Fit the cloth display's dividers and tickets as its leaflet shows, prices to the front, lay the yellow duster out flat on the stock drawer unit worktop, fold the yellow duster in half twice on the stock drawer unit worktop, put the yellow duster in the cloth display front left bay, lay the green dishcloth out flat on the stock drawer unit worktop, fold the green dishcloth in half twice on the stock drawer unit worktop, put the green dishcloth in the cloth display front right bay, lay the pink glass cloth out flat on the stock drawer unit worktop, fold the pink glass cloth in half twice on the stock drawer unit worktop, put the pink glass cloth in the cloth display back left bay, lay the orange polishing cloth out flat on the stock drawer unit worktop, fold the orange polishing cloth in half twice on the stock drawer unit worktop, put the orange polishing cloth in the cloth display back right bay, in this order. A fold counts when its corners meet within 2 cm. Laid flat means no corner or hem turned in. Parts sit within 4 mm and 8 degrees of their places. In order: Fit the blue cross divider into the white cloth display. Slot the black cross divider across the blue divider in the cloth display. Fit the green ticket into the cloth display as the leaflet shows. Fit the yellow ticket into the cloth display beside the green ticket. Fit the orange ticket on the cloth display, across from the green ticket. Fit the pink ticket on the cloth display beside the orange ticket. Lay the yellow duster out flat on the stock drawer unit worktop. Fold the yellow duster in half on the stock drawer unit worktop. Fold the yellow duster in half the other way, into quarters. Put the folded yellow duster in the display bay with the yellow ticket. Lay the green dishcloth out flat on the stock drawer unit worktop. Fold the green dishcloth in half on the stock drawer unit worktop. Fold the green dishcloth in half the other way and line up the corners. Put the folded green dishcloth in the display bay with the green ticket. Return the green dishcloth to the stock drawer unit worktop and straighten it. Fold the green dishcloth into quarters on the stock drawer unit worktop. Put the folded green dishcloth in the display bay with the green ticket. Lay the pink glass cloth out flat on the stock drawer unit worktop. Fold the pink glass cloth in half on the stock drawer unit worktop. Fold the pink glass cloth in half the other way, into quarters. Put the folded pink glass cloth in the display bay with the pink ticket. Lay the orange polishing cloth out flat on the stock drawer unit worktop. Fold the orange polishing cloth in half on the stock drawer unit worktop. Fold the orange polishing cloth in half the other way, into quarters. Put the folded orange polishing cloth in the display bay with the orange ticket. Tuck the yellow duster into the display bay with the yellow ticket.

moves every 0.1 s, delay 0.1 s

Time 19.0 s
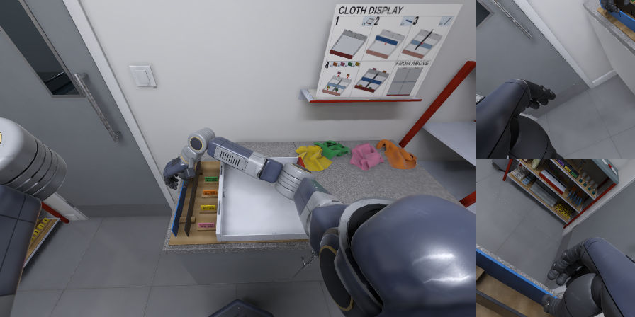C545 R444636351500600500400500496021t515529624i521565625m504565625r488566622l472567609e541600328 L379596258501600500513500401096t515512623i521394624m504394625r487393622l472396602e429539285 E474544

R500505500
R501505499
R501505499t500501500i500499500m500499500l500499500
R501505499
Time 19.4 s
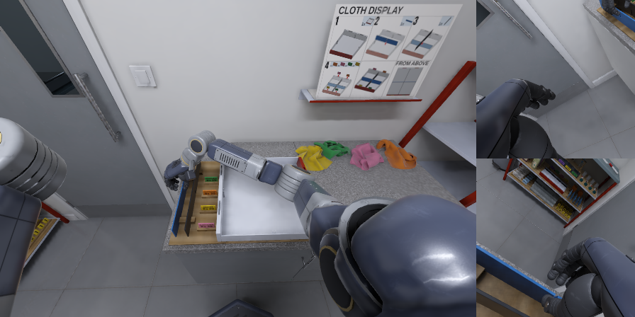C545 R444639351500600500400500496021t515529624i521565625m504565625r488565622l472567609e541601327 L379596258501600500513500401096t515512623i521394624m504394625r487393622l472396602e429539285 E474544

R501505498
R501505499
R501505500r500499500
R501505499
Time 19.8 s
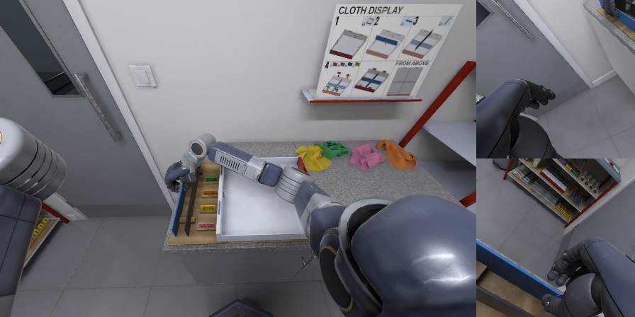C545 R444641351500600500400500496019t515530624i521564625m504564625r488565622l472567609e541602327 L379596258501600500513500401096t515512623i521394624m504394625r487393622l472396602e429539285 E474544

R501505499
R501505499
R501505499
R501505499
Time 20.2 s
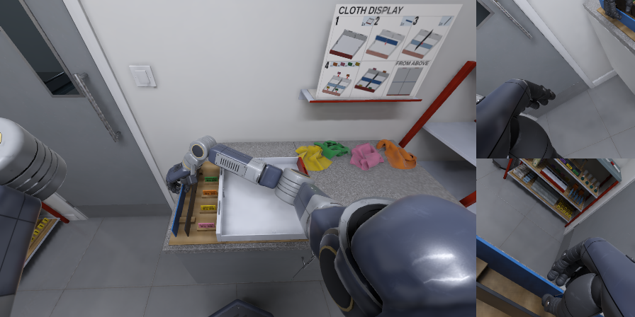C545 R444644351500600500400500496019t515530624i521564625m504564625r488564622l472567609e541604326 L379596258501600500513500401096t515512623i521394624m504394625r487393622l472396602e429539285 E474544

R501505499
hold
R500500499
hold
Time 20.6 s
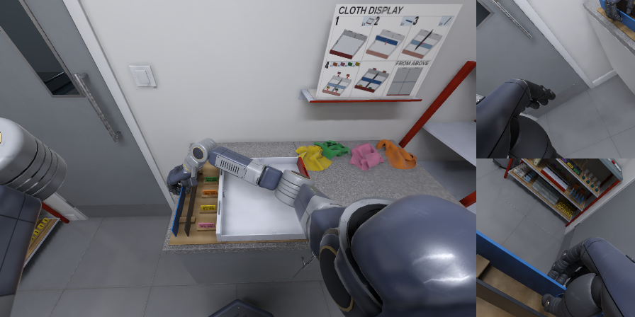C545 R444646351500600500400500496019t515530624i521564625m504564625r488564622l472567609e541604325 L379596258501600500513500401096t515512623i521394624m504394625r487393622l472396602e429539285 E474544

hold
Rt500503500i500497500m500497500r500497500l500496500
Rt500505500i500495500m500495500r500495500l500495500
Ri500495500m500495500r500495500l501494500
Rt500505500i500495500m500495500r500495500l501494500
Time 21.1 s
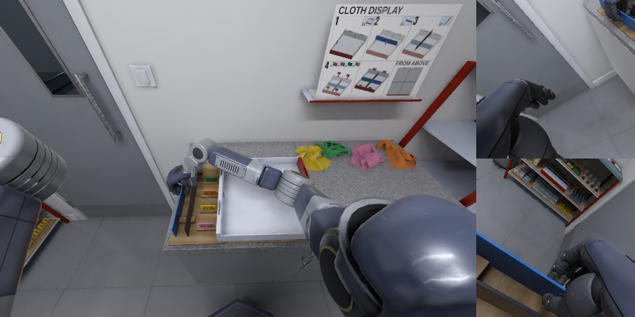C545 R444646351500600500400500496014t515532624i521561625m504561625r488561622l472563609e541604325 L379596258501600500513500401096t515512623i521394624m504394625r487393622l472396602e429539285 E474544

Rt500504500i500495500m500495500r500495500l500495500
Rt500504500i500495500m500495500r500495500l500495500
Rt500505500i500494500m500495500r500495500l500495500
Rt500501500i500497500m500499500r500494500l500495500
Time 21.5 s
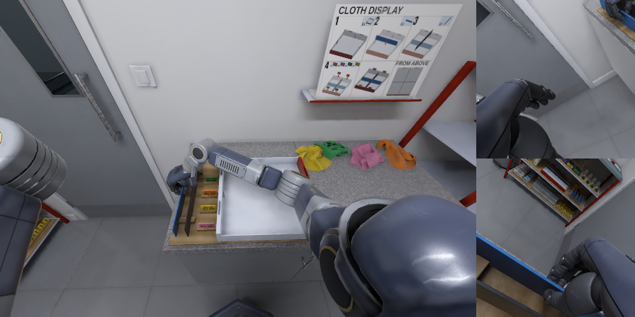C545 R444646351500600500400500496002t515537625i521555626m504555626r488555622l472556609e541604325 L379596258501600500513500401096t515512623i521394624m504394625r487393622l472396602e429539285 E474544

Rt502513495i500494497m500497498r500498499l500496500
Rt504527487i499487493m500494496r500496498
Rt505537479i499482490m500491494r501494497
Rt505535481m501491495r501495498l501498499
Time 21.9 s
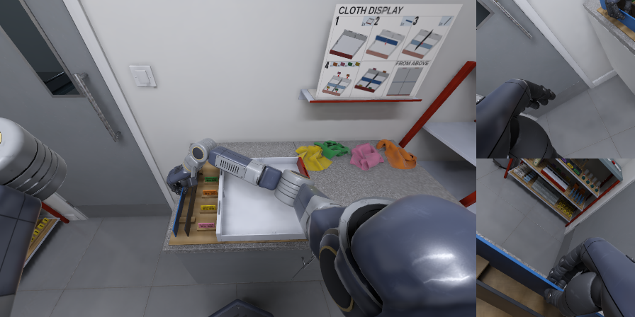C545 R444646351500600500400500496000t515539624i521553625m504553625r487553622l472552610e541604325 L379596258501600500513500401096t515512623i521394624m504394625r487393622l472396602e429539285 E474544

Rr501494497l501497499
R501499500
hold
Rr501495498
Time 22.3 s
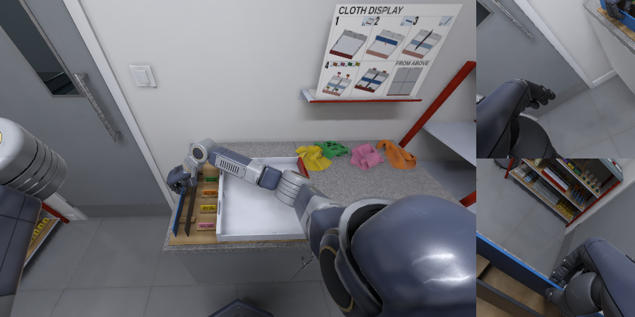C545 R444646351500600500400500496000t515540624i518552624m505553624r487553622l472551610e541604326 L379596258501600500513500401096t515512623i521394624m504394625r487393622l472396602e429539285 E474544

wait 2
R501495500
R501491499
R501487499
R500485499
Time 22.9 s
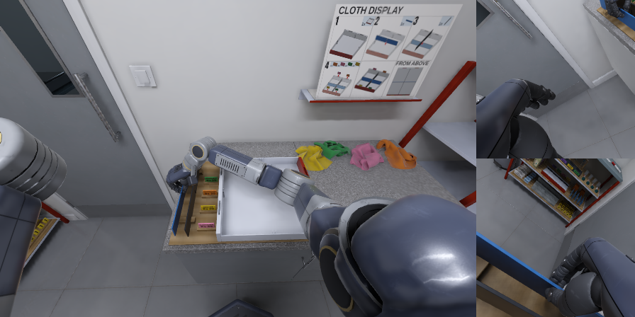C545 R444643351500600500400500496000t515540624i518553624m505553625r487553622l471551610e541603326 L379596258501600500513500401096t515512623i521394624m504394625r487393622l472396602e429539285 E474544

R500483499e500491506
R500483498t504533482i502479490e500490506
R501483499
R501483499
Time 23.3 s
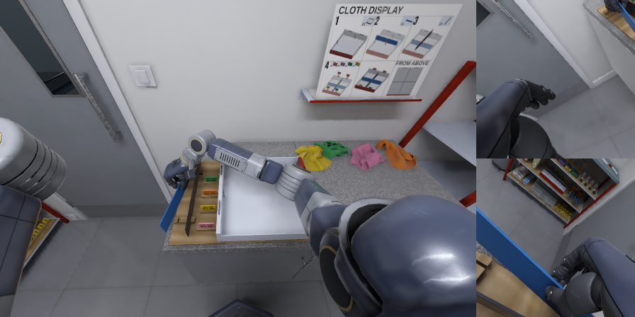C545 R444636351500600500400500496000t516541623i519555625m505553624r488550621l473549609e541600328 L379596258501600500513500401096t515512623i521394624m504394625r487393622l472396602e429539285 E474544

R501483499
R501483498
R501483499
R501484499
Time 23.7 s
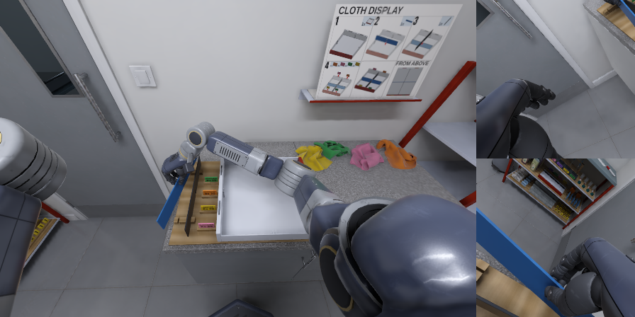C545 R444630351500600500400500496000t516541623i520555625m505553624r488550621l473549609e541598329 L379596258501600500513500401096t515512623i521394624m504394625r487393622l472396602e429539285 E474544

R501487499
R500490499
R500494499t502532483
hold
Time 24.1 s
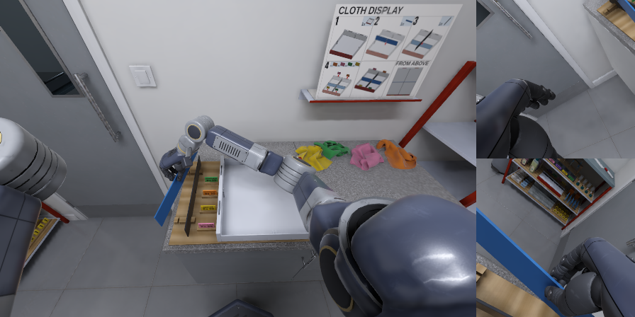C545 R444625351500600500400500496000t516541623i520555625m505553624r488550621l473549609e540595331 L379596258501600500513500401096t515512623i521394624m504394625r487393622l472396602e429539285 E474544

hold
R509499499500498501500
R518498498500495502500
R527497497500493503500e522506497
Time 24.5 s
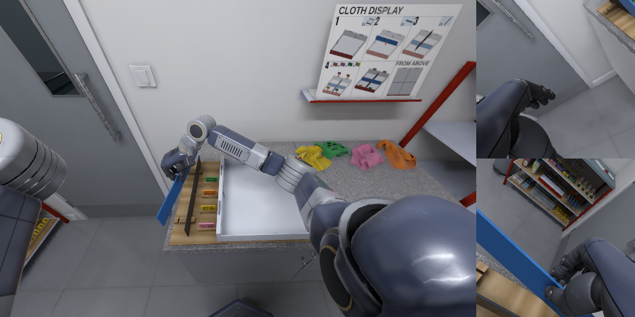C545 R448625351499600500400499493000t516541623i520555625m505553624r488550621l473549609e544597330 L379596258501600500513500401096t515512623i521394624m504394625r487393622l472396602e429539285 E474544

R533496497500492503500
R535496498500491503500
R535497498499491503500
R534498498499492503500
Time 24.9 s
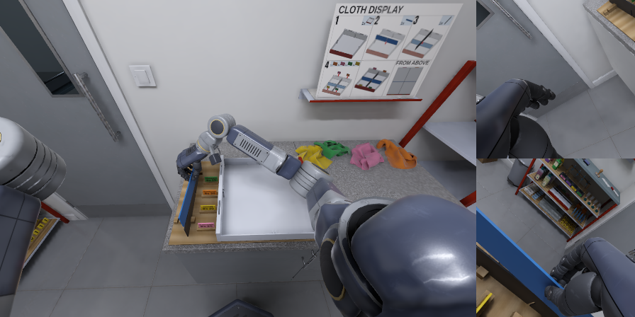C545 R462623350494600499402494480000t516541623i520555625m505553624r488550621l473549609e555600327 L379596258501600500513500401096t515512623i521394624m504394625r487393622l472396602e429539285 E474544

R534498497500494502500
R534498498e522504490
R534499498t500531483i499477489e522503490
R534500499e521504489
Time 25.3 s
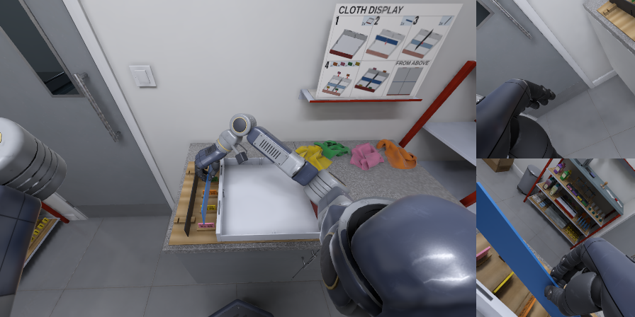C545 R477623350492600499404492475000t516541623i520555625m505553624r488550621l473549609e565603322 L379596258501600500513500401096t515512623i521394624m504394625r487393622l472396602e429539285 E474544

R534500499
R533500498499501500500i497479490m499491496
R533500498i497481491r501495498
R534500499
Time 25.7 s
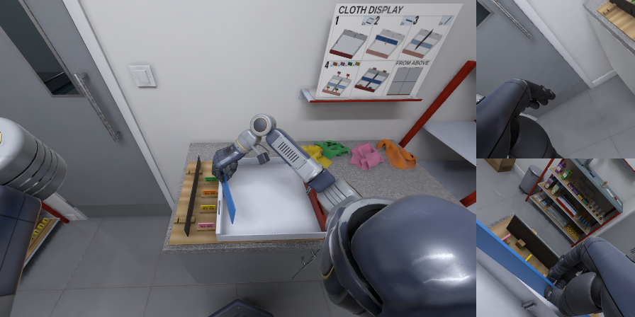C545 R491623350491600498403491476000t515539624i522552625m503553625r487552622l473549609e574606315 L379596258501600500513500401096t515512623i521394624m504394625r487393622l472396602e429539285 E474544

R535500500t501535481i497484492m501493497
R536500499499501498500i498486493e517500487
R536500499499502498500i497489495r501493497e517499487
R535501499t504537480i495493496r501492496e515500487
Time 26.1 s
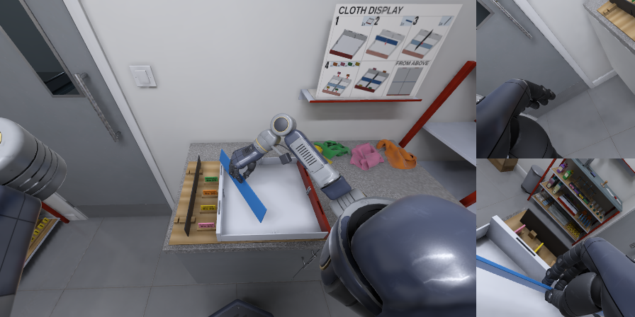C545 R507623350492600499403492477000t514538624i526550624m503553625r488554622l473549609e581608309 L379596258501600500513500401096t515512623i521394624m504394625r487393622l472396602e429539285 E474544

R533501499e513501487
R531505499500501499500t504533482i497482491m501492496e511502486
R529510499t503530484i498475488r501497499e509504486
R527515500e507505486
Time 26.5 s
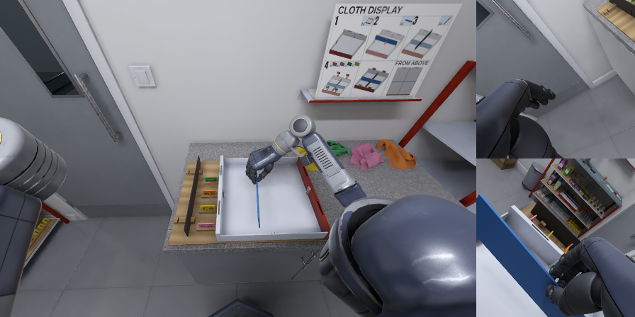C545 R519625350492600499403492478000t515542623i523557626m503553625r488551620l473549609e585609304 L379596258501600500513500401096t515512623i521394624m504394625r487393622l472396602e429539285 E474544

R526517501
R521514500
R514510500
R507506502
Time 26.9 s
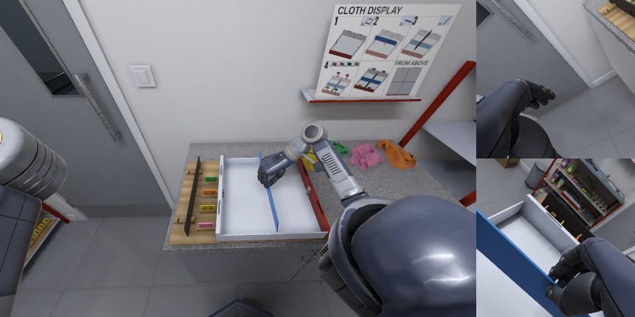C545 R529632351492600498403492477000t515542623i521555626m503553625r488552621l473549609e588612297 L379596258501600500513500401096t515512623i521394624m504394625r487393622l472396602e429539286 E474544

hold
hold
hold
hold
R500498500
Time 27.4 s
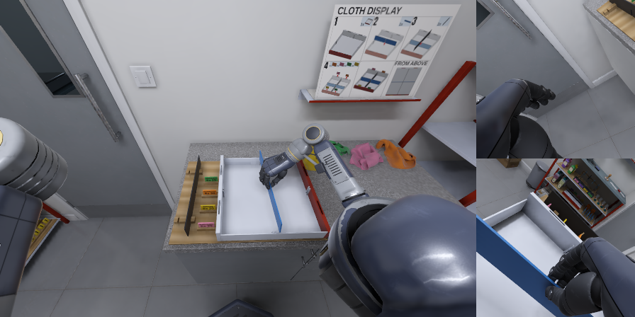C545 R530633351492600498403492477000t515542623i521555626m503553625r488552621l473549609e588612297 L379596259501600500513500401096t515512623i521394624m504394625r487393622l472396602e429539286 E474544

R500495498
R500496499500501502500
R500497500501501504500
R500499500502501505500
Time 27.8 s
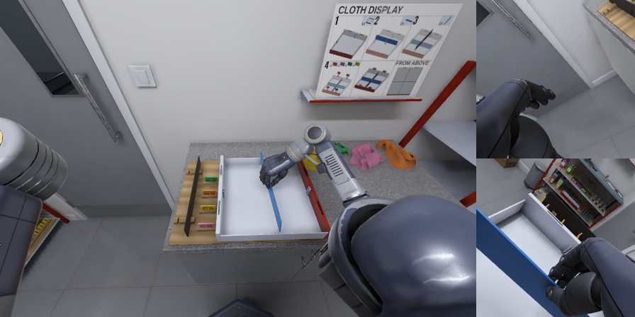C545 R530632350489599499403489478000t514541623i521555626m503553625r488552621l473549609e588612295 L379596258501600500513499401096t515512623i521394624m504394625r487393622l472396602e429539285 E474544

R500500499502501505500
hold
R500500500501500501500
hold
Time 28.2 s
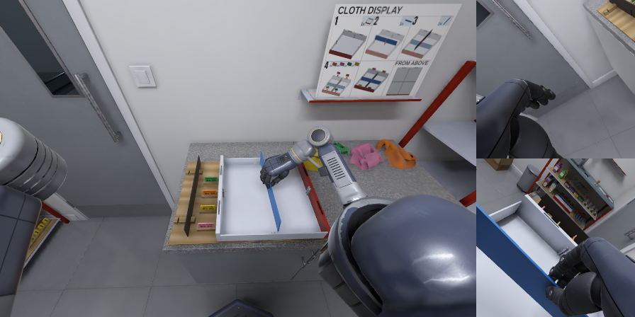C545 R530632350485599501403485479000t514541623i521555626m503553625r488552621l473549609e587614294 L379596258501600500513500401096t515512623i521394624m504394625r487393622l472396602e429539285 E474544

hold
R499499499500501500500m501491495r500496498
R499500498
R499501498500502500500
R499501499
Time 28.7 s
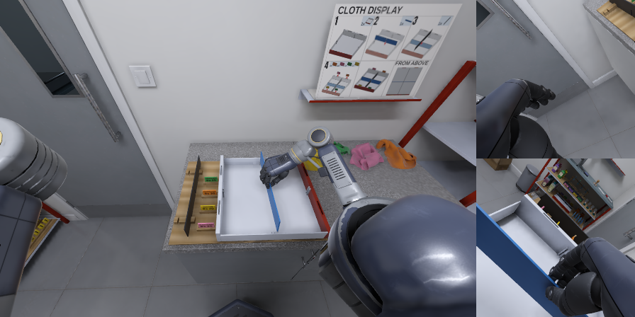C545 R530632350485599501403485480000t514541623i521555626m503553625r488552621l473549609e587614293 L379596258501600500513500401096t515512623i521394624m504394625r487393622l472396602e429539285 E474544

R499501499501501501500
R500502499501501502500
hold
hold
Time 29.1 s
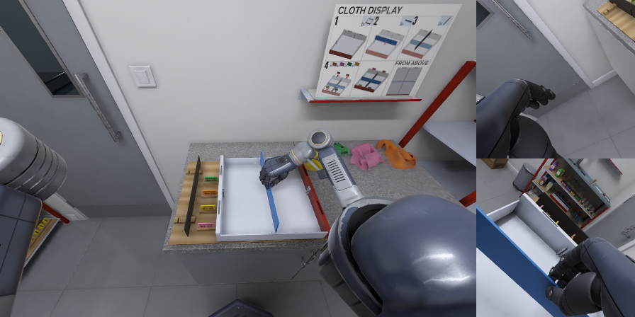C545 R529633350483599502403484482000t514541623i521555625m503553625r488552621l473549609e586616292 L379596258501600500513500401096t515512623i521394624m504394625r487393622l472396602e429539285 E474544

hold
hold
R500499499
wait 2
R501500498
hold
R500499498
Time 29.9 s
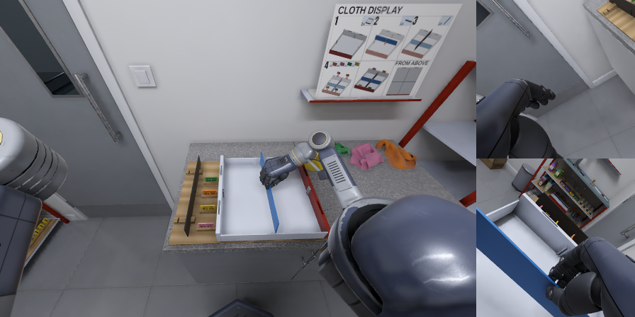C545 R530633350483599502403484482000t514541623i521555626m503553625r488552621l473549609e586616291 L379596258501600500513500401096t515512623i521394624m504394625r487393622l472396602e429539285 E474544

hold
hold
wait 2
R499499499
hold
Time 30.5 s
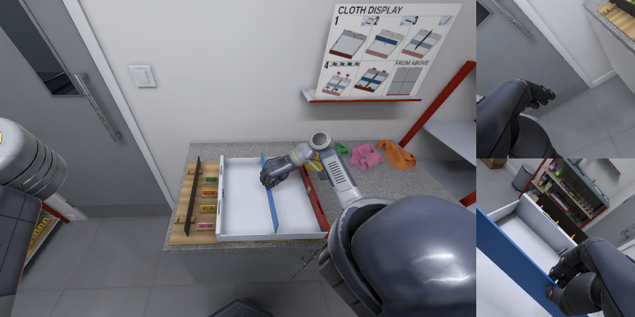C545 R529633350483599502403483482000t514541623i521555626m503553625r488552621l473549609e586616291 L379596258501600500513500401096t515512623i521394624m504394625r487393622l472396602e429539285 E474544

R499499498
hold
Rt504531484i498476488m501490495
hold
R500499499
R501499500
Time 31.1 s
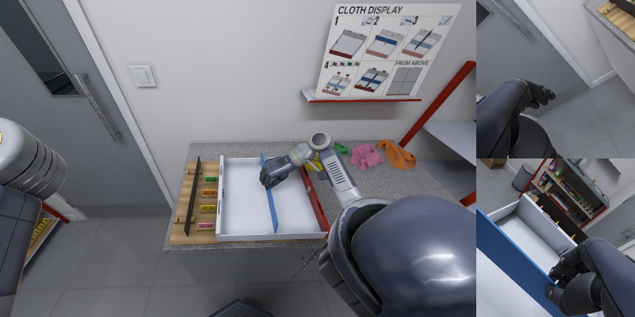C545 R529633350483599502403484482000t514541624i521554625m503553625r488552621l473549609e586616291 L379596258501600500513500401096t515512623i521394624m504394625r487393622l472396602e429539285 E474544

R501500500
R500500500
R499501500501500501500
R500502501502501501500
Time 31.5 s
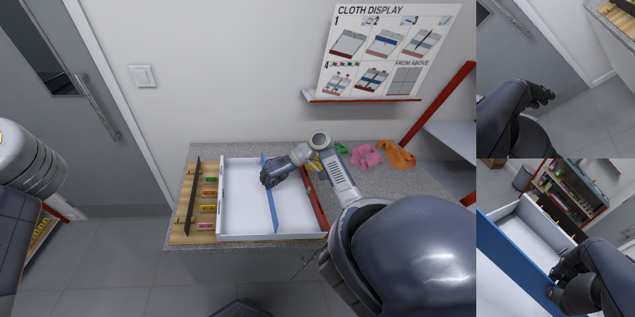C545 R529633350483598502403483481000t514541624i521554625m503553625r488552621l473549609e586616291 L379596258501600500513500401096t515512623i521394624m504394625r487393622l472396602e429539285 E474544

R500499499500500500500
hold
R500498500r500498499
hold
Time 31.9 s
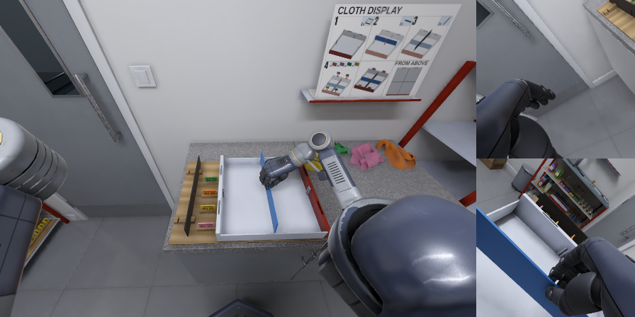C545 R529634350482598502403483481000t514541624i521554625m503553625r488552621l473549609e586616291 L379596258501600500513500401096t515512623i521394624m504394625r487393622l472396602e429539285 E474544

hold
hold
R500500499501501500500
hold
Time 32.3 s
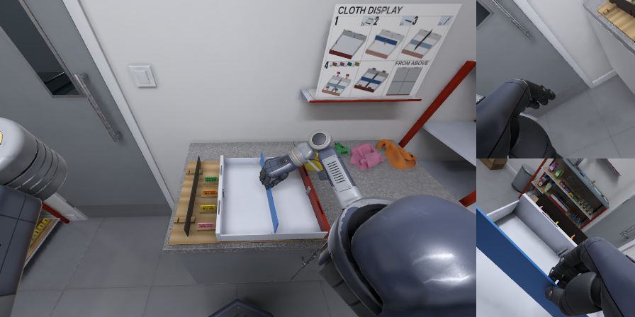C545 R529633350482598502403483481000t514541624i521554625m503553625r487552621l473549609e586616291 L379596258501600500513500401096t515512623i521394624m504394625r487393622l472396602e429539285 E474544

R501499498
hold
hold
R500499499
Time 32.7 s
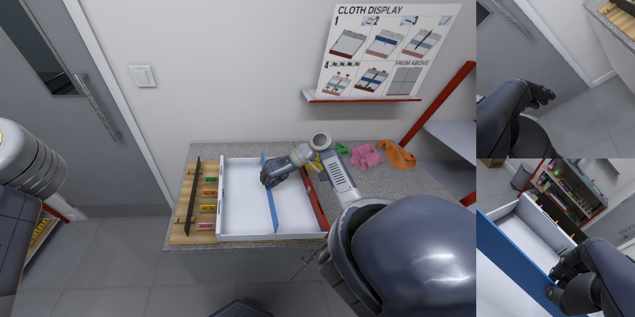C545 R529633350482598503403483482000t514541624i521554625m503553625r487552621l473549609e586616290 L379596258501600500513500401096t515512623i521394624m504394625r487393622l472396602e429539285 E474544

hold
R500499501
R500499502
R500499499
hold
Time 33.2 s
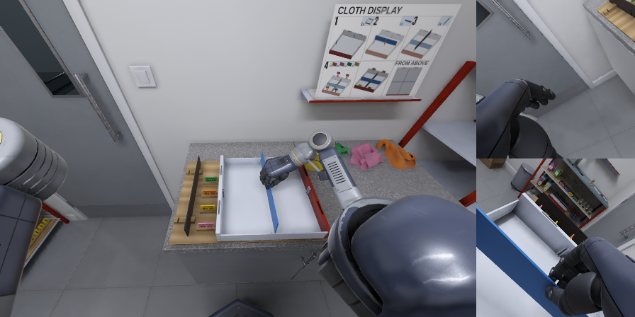C545 R529633350482598503403483482000t514541624i521554625m503553625r487552621l473549609e586616291 L379596258501600500513500401096t515512623i521394624m504394625r487393622l472396602e429539285 E474544

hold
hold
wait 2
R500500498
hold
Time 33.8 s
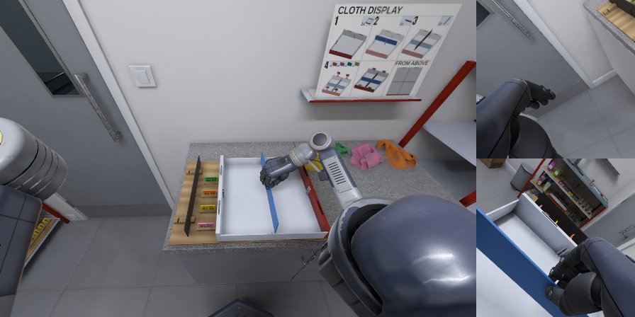C545 R529633350482598503403483482000t514541624i521554625m503553625r487552621l473549609e586617291 L379596258501600500513500401096t515512623i521394624m504394625r487393622l472396602e429539285 E474544

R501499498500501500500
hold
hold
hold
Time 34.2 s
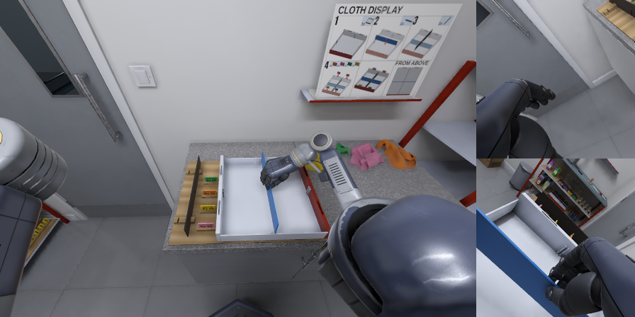C545 R530633350482598503403483483000t514541624i521554625m503553625r487552621l473549609e586617290 L379596258501600500513500401096t515512623i521394624m504394625r487393622l472396602e429539285 E474544

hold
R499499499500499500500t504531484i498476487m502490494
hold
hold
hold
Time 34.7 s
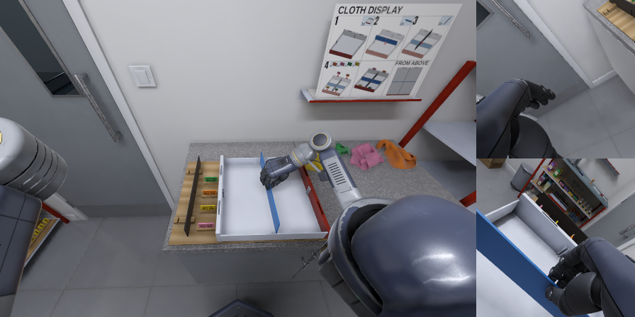C545 R530633350482598502403483482000t514541624i521554625m504553625r487552621l473549609e586617290 L379596258501600500513500401096t515512623i521394624m504394625r487393622l472396602e429539285 E474544

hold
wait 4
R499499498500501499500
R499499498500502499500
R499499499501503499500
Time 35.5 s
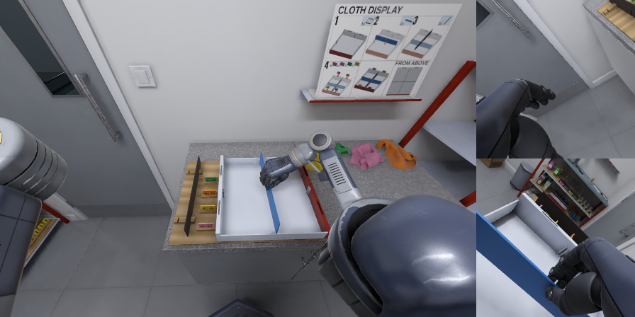C545 R529633349483599502403484484000t514541624i521554625m504553625r487552621l473549609e586617290 L379596258501600500513500401096t515512623i521394624m504394625r487393622l472396602e429539285 E474544

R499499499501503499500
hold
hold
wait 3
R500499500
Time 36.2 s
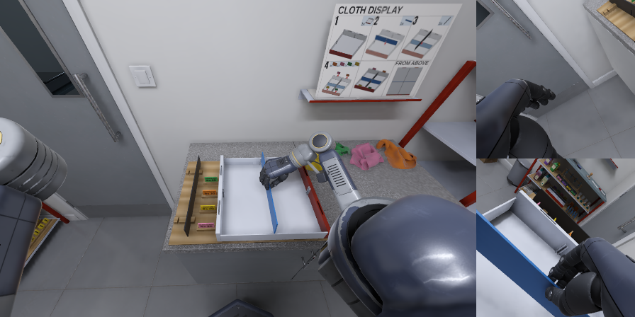C545 R529633349484599504402485486000t514541624i521554625m504553625r487552621l473549609e586617289 L379596258501600500513500401096t515512623i521394624m504394625r487393622l472396602e429539285 E474544

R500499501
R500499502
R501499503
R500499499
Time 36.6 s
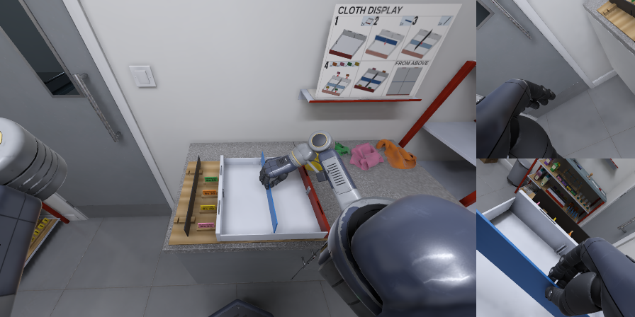C545 R529633350484599503402485486000t515541624i522554625m504553625r487552621l473549609e586617291 L379596258501600500513500401096t515512623i521394624m504394625r487393622l472396602e429539285 E474544

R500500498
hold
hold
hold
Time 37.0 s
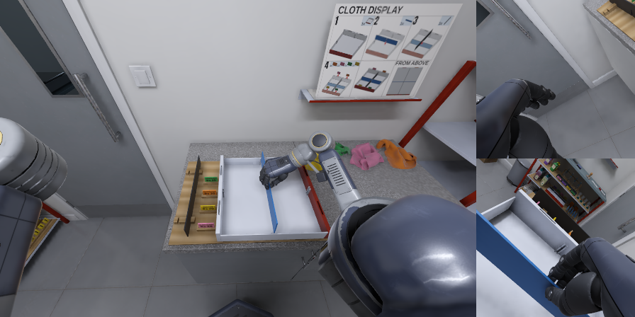C545 R529633350484599503402485486000t515541624i522554625m504553625r487552621l473549609e586617290 L379596258501600500513499401096t515512623i521394624m504394625r487393622l472396602e429539285 E474544

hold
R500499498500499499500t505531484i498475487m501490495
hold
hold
